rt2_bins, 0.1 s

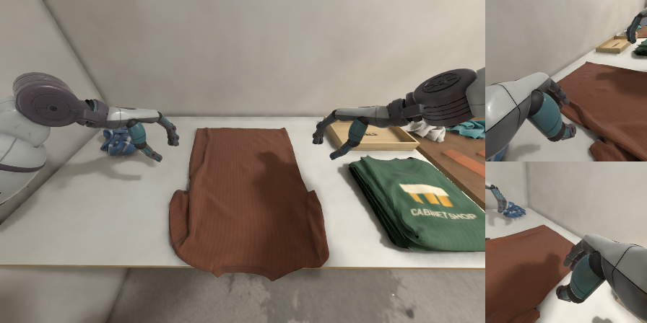R 645 -264 168, -6 34 -94, 90 43 9, 50, tips 21 23 153, 30 93 155, 6 93 155. L 638 243 166, -3 -28 -96, -91 41 -9, 50, tips 22 -23 153, 30 -93 155, 6 -93 154. Base. Head 0 45. Camera 241 0 505, 71 0 -71, 0 -100 0

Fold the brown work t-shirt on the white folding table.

0 128 128 128 128 128 129 144 128 127 128 128 129 128 128 128 128 129 126 128 128 128 128 136 128 129 128 129 126 128 128 127 128 128 128 128 128 128
